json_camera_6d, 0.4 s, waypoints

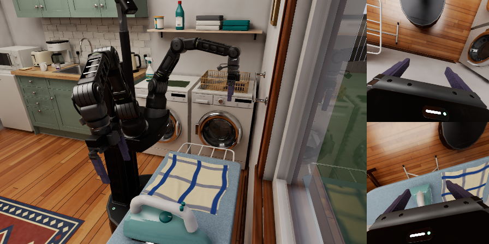R -225 155 750, 19 89 42, 33 -46 82, 110. L 292 -161 1378, 0 90 44, 30 -42 86, 110. Camera 1530, -1 -90 -44
{"right": {"position": [-0.225, 0.155, 0.750], "rotation": [-0.924, 0.016, 0.382, 0.333, -0.459, 0.824], "gripper": 0.110}, "left": {"position": [0.292, -0.161, 1.378], "rotation": [-0.955, -0.127, 0.267, 0.296, -0.421, 0.858], "gripper": 0.110}}

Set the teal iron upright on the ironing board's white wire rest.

{"right": {"position": [-0.104, 0.199, 0.667], "rotation": [-0.875, 0.216, 0.433, 0.311, -0.436, 0.845], "gripper": 0.110}, "left": {"position": [0.292, -0.161, 1.378], "rotation": [-0.955, -0.126, 0.267, 0.296, -0.421, 0.858], "gripper": 0.110}}
